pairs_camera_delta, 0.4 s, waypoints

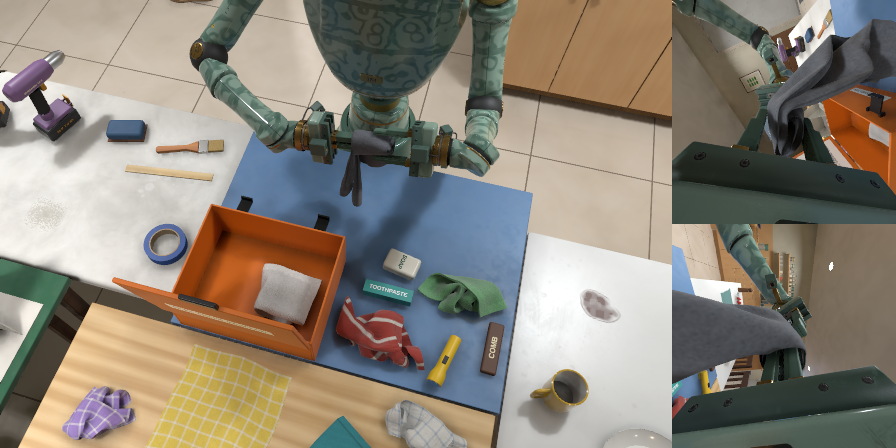R 63 -177 1289, 96 14 -26, -8 -70 -71, 3. L 93 -172 1280, -96 -14 26, -2 90 43, 46. Base. Camera 1368, -2 -48 -88

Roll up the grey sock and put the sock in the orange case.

R: position x=+0 y=+0 z=+0 grip=+1 | L: position x=+0 y=+0 z=+0 grip=-8 | base forward=+0 left=+0 turn_left=+0.0
